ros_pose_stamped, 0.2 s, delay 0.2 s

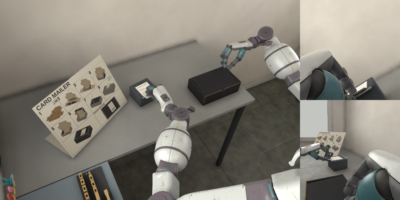R 806 -159 136, -24 59 -77, 62 70 34, 5, tips 21 45 153, 30 70 155, 6 71 154. L 844 292 88, 73 11 -68, -67 -8 -73, 0, tips 21 -50 153, 30 -69 155, 5 -69 155. Base. Camera 41 733 1081, 59 -31 -75, -47 -88 0
right_pose: {position: {x: 0.8065, y: -0.1586, z: 0.1355}, orientation: {x: -0.286, y: -0.898, z: -0.257, w: 0.215}}
right_gripper: {position: 0.0046}
right_thumb: {thumb_x: 0.0214, thumb_y: 0.0454, thumb_z: 0.1535}
right_index: {index_x: 0.0298, index_y: 0.0704, index_z: 0.1547}
right_middle: {middle_x: 0.0058, middle_y: 0.0705, middle_z: 0.1541}
left_pose: {position: {x: 0.8438, y: 0.2924, z: 0.0883}, orientation: {x: -0.688, y: 0.605, z: -0.260, w: 0.306}}
left_gripper: {position: 0.0000}
left_thumb: {thumb_x: 0.0214, thumb_y: -0.0498, thumb_z: 0.1528}
left_index: {index_x: 0.0300, index_y: -0.0692, index_z: 0.1548}
left_middle: {middle_x: 0.0053, middle_y: -0.0693, middle_z: 0.1551}
base: {forward: 0.0000, left: 0.0000, turn_left: 0.000}

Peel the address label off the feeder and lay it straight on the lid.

right_pose: {position: {x: 0.8070, y: -0.1585, z: 0.1353}, orientation: {x: -0.286, y: -0.898, z: -0.257, w: 0.215}}
right_gripper: {position: 0.0043}
right_thumb: {thumb_x: 0.0214, thumb_y: 0.0455, thumb_z: 0.1535}
right_index: {index_x: 0.0300, index_y: 0.0703, index_z: 0.1549}
right_middle: {middle_x: 0.0058, middle_y: 0.0700, middle_z: 0.1546}
left_pose: {position: {x: 0.8226, y: 0.2889, z: 0.0982}, orientation: {x: -0.689, y: 0.605, z: -0.259, w: 0.304}}
left_gripper: {position: 0.0003}
left_thumb: {thumb_x: 0.0224, thumb_y: -0.0568, thumb_z: 0.1507}
left_index: {index_x: 0.0297, index_y: -0.0633, index_z: 0.1530}
left_middle: {middle_x: 0.0057, middle_y: -0.0644, middle_z: 0.1532}
base: {forward: 0.0000, left: -0.0001, turn_left: 0.000}
